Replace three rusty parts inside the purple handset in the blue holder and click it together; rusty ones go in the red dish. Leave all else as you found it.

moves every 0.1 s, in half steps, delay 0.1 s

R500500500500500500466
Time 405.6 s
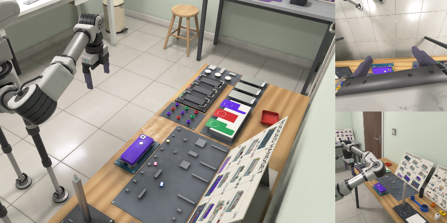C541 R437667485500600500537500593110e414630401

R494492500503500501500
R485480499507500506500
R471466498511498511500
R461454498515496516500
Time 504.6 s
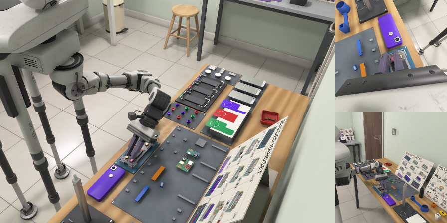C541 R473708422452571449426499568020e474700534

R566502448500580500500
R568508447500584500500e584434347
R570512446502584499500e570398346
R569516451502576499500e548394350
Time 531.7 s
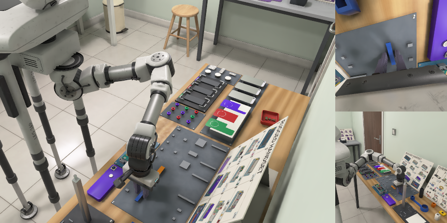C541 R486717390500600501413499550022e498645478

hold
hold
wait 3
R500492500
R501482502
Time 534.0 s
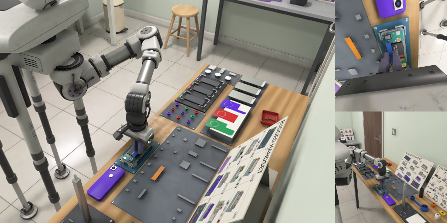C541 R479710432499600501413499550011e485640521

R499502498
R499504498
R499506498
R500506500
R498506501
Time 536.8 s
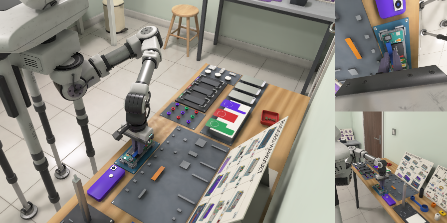C541 R479710432499600501413499550011e485640521

R500502500500498500500
R500504500
R500506500
R500508500
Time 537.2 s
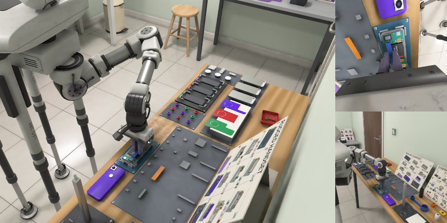C541 R479711432499600501413499549011e485640521

R500506500
R500504500
R500508500
R500512500
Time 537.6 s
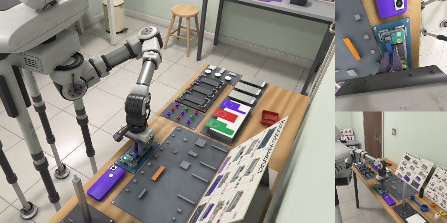C541 R479712432499600501413499549011e486641521

R501516502
R501520502
hold
hold
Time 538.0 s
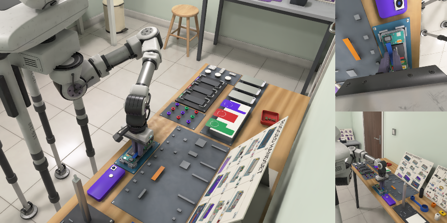C541 R479713432500600501413499549011e486641521

R500510500
R500502500
R500498500
R501494502
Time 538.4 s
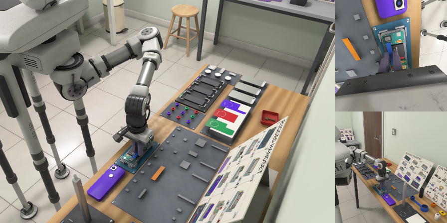C541 R479712432499600501413499549011e486641521

hold
hold
R500500500
hold
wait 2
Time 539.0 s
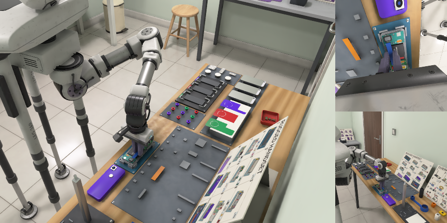C541 R479712432499600501413499549011e486641521

R500500500500500500510
R500500500500500500505
hold
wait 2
R500494500
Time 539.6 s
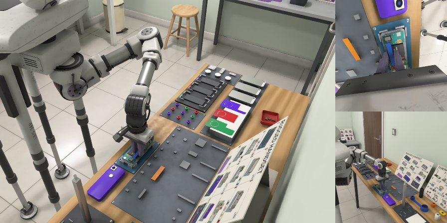C541 R479712432499600501413499549016e486641521

R500488500
R500486500
R500486500500500500510
R508486493
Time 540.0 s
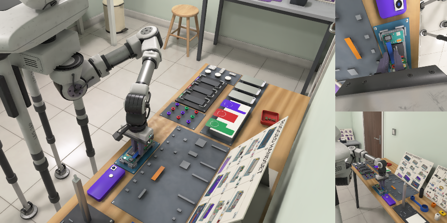C541 R479710432499600501413499549016e485640521

R520486480
R535490463
R548496450
R555504441
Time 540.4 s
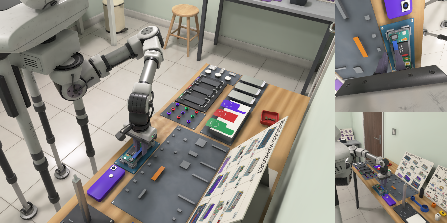C541 R483708428499600501413499549026e487639517

R558510438500502500500
R552518446
R541524457
R526526473
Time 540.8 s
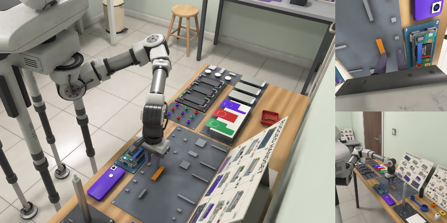C541 R496710415499600502413498550026e494643503

R513522484
R504514494
hold
hold
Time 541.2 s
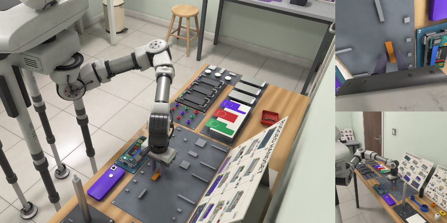C541 R498714412499600501413498550026e495644501

R501500502
hold
hold
R502504499498500501500
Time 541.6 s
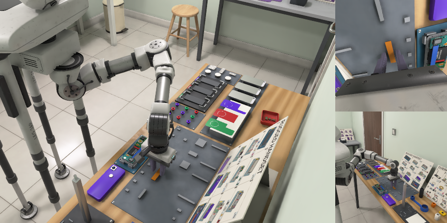C541 R498714412499600501413499550026e495644501

R502510499
R502512499
R499510498
hold
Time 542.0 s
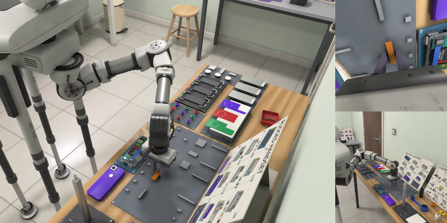C541 R499716412499600500413499550026e495646501

R500504500
R500502500500500500474
hold
hold
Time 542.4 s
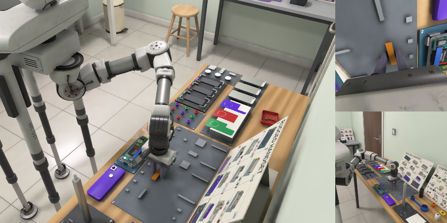C541 R499717412499600501413499550026e495646501

hold
hold
hold
hold
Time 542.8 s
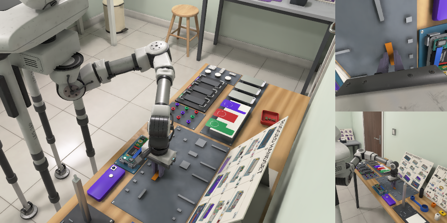C541 R499717412499600501413499550015e495646501

hold
R500492500
R499482503
R490474512
R477472524
R457472540
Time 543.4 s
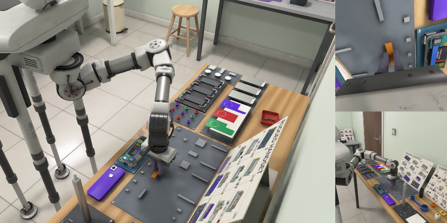C541 R498714413499600500413499550015e494644502

R440476557
R429482567
R426488570
R432496564
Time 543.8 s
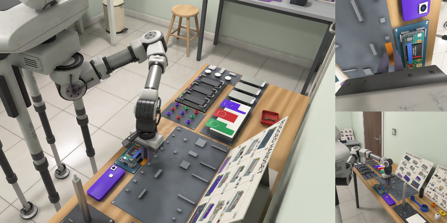C541 R486708424500600500413500550015e489640514

R442504551
R462512536
R480516520
R490512508
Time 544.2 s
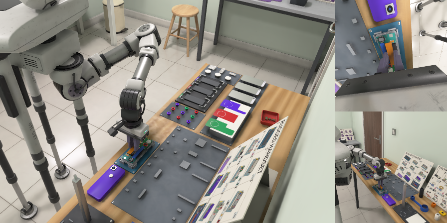C541 R474709435499600500413499550015e483639525

hold
hold
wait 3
R503500501
hold
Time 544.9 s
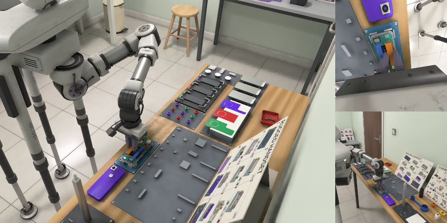C541 R473710436499600500413499550015e483639525

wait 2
R499502498
R499504498
R499506498
R498508501
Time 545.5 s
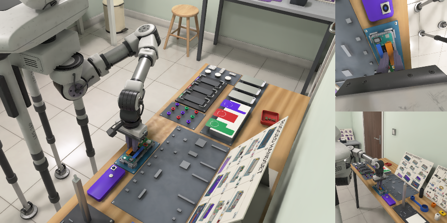C541 R473711436499600500413499550015e483640525

R500506500
R500504500500498500500
R500508500
R500512500
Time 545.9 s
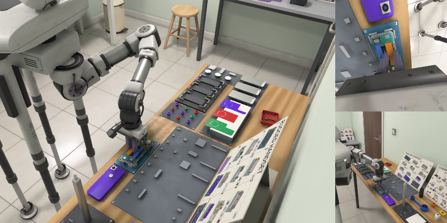C541 R473712436499600500413499550015e483640524

R500514500
R500518500
hold
hold
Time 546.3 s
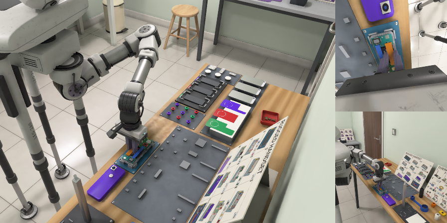C541 R473712436499600500413499549015e484640524

R500510500
R500504500
R500498500
R500496500
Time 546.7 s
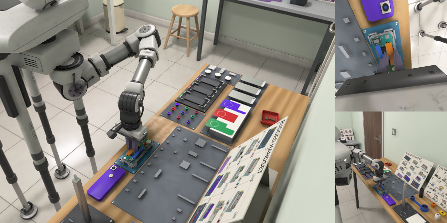C541 R473712436499600501413499549015e484640524

hold
hold
R500500500
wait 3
R500500500500500500510
R500500500500500500504
hold
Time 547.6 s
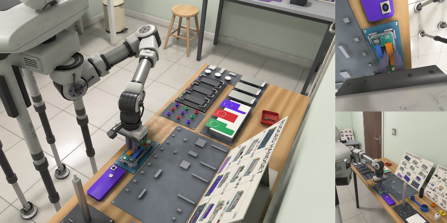C541 R473712436499600501413498549015e484640524

hold
hold
hold
R500498500
R500492500
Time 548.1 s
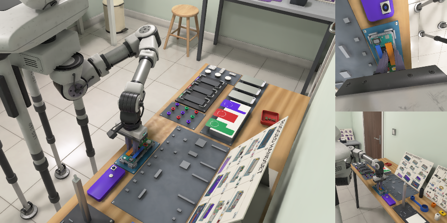C541 R473712436499600501413499549019e484640524

R500488500
R500484500
R498484494500500500540
R491486482500500500540
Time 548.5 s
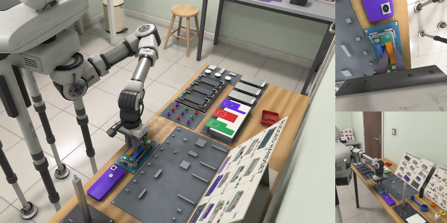C541 R473710436499600500413499549019e483639524

R481490467500500500540
R470492449500500500540e533504439
R462496433500500500540e546522417
R455500421e546516400
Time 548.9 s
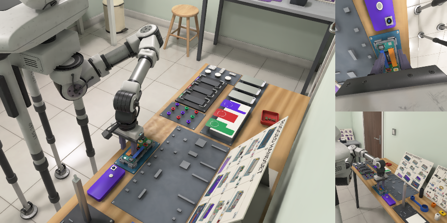C541 R470707429499600500413499549044e487638517

R452504418
R453510421
R458514428500502500500
R465518441
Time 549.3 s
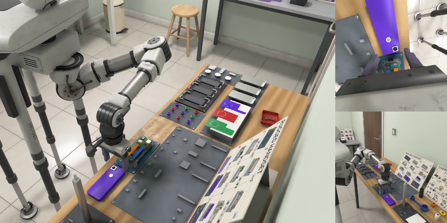C541 R460708412499600501413499549070e495639494

R473520457
R484520474
R493518488
hold
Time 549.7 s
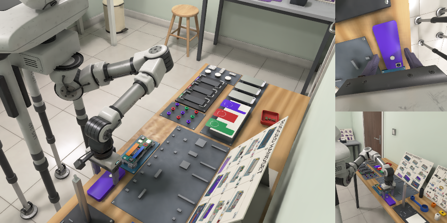C541 R454713402499600501413499550070e496640480

R499502498
hold
R500500500
R500502500
R500508500
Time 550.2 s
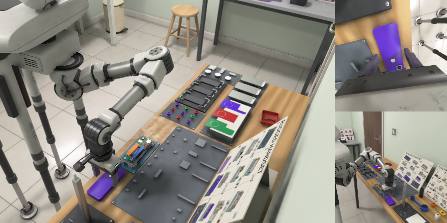C541 R454714401499600501413499550070e496640479

R500516500
R500520500
R500518500
R500514500
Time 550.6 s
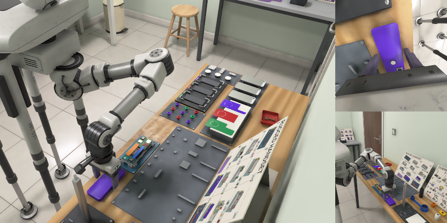C541 R454717401499600501413499550070e497642479

R500510500
hold
hold
R500500500500500500460
R500500500500500500460
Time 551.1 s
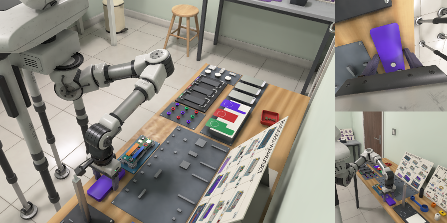C541 R454719401499600501413499550070e497642478

R500500500500500500460
R500500500500500500460
R500500500500500500490
R500498500500500500490
R500498500500500500490
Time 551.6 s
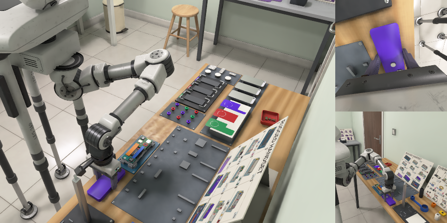C541 R454719401499600501413499550058e497643478

hold
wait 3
R500492500
R501482502
R505470507
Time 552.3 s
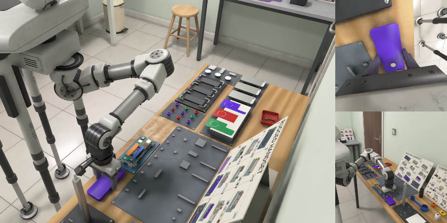C541 R454718401499600501413499550058e497642479

R510462515
R525456538
R542458561
R553466578
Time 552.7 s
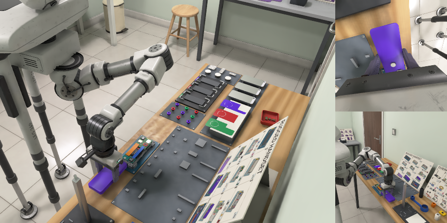C541 R456710405499600501413499550058e496639486

R558478585
R560490586501500497500
R558500587
R551506575
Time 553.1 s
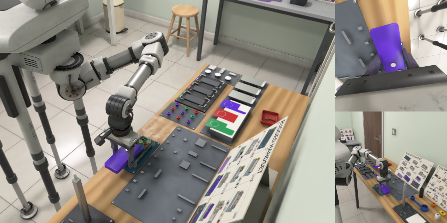C541 R470705425500600500413500550058e488641516

R541514559
R527518539
R515518522
R505512509
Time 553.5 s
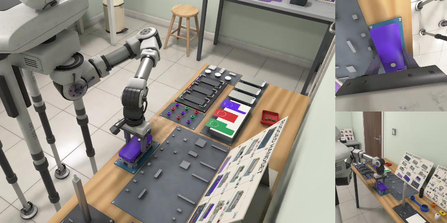C541 R477708436500600501413499550058e484644526

hold
hold
hold
R500508500
R503516501501500502500
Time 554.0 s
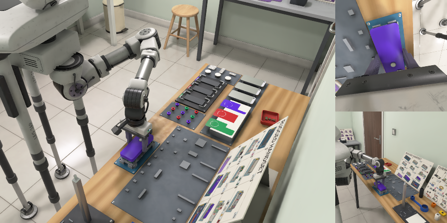C541 R478709437500600501413499550058e483644527

R502518499
R500514500
R500510500
R500508500
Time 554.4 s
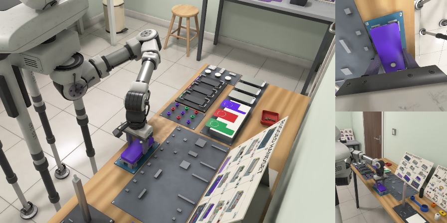C541 R478713437499600501413499550058e484646526

R500510500
R500514500
R500520500
R500526500
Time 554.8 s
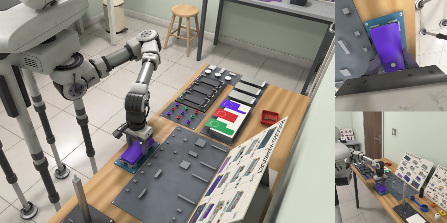C541 R478714437499600501413499550058e484647526

R501526502
R501524502
R501514502
R501504502
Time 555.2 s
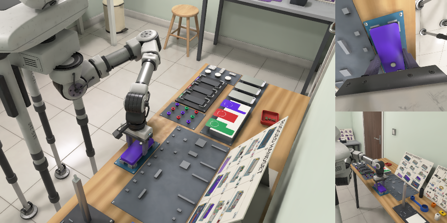C541 R478714437499600501413499550058e484647526

R501498502
R501496502
R501494502
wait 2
R500500500500500500500
hold
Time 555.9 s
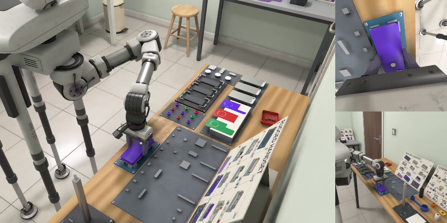C541 R478714437499600501413499550058e484647527

hold
hold
R500500500500500500510
R500500500500500500507
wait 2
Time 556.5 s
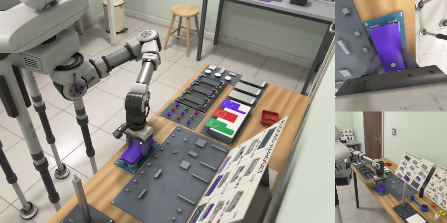C541 R478714437499600501413499550065e484647527

hold
hold
R500496500
R501488502
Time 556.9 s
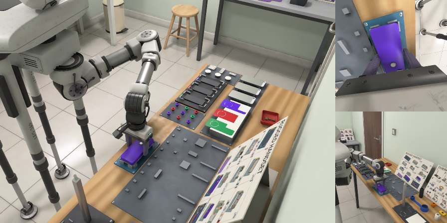C541 R478714437499600501413499550065e484647527

R501480502
R500474500
R500470500500500500524
R498466501
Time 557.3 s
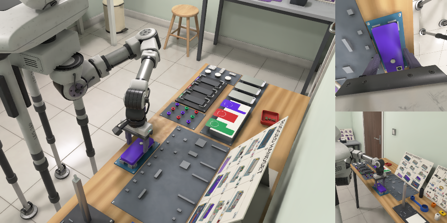C541 R478708437499600501413499550065e483644527

R495458504
R485446510
R476440515
R470448518
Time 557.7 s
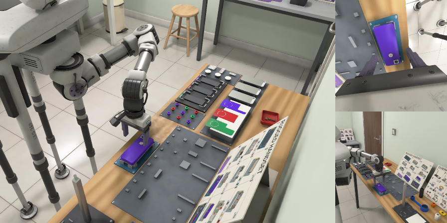C541 R476699439499600500413499550087e481641528

R470464518502498499500
R475482514
R484494508
R493500505
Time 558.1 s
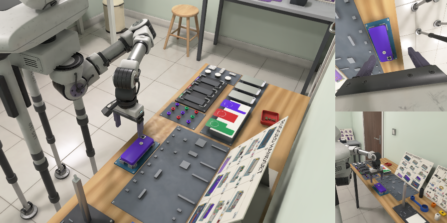C541 R470692442500600501413499550089e477637531

hold
hold
hold
hold
